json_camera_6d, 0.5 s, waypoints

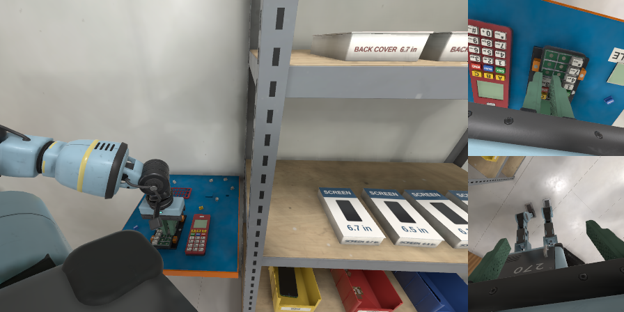R 224 181 68, 0 86 52, 78 33 -54, 110. L -202 230 584, -1 85 52, -100 -3 4, 13. Base. Head 39 32. Camera 547, 0 -85 -52
{"right": {"position": [0.224, 0.181, 0.068], "rotation": [0.629, -0.403, 0.665, 0.778, 0.325, -0.538], "gripper": 0.110}, "left": {"position": [-0.202, 0.230, 0.584], "rotation": [-0.048, 0.524, -0.850, -0.999, -0.033, 0.036], "gripper": 0.013}, "base": [0.000, 0.000, 0.000], "head": [0.681, 0.550]}

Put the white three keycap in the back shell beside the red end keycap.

{"right": {"position": [0.224, 0.181, 0.068], "rotation": [0.629, -0.403, 0.665, 0.778, 0.325, -0.538], "gripper": 0.110}, "left": {"position": [-0.202, 0.233, 0.587], "rotation": [-0.049, 0.525, -0.850, -0.999, -0.034, 0.036], "gripper": 0.010}, "base": [0.000, 0.000, 0.000], "head": [0.680, 0.550]}
